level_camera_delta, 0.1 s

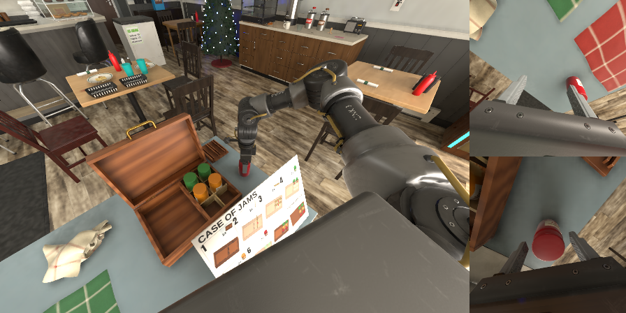R 47 591 476, 0 100 0, 3 0 100, 82. L -757 517 -96, -18 98 4, -19 0 -98, 81. Base. Head -26 49. Camera 670, 0 75 66, 100 0 0

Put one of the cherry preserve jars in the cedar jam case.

R500500500 L466504466500494501500 B500500500
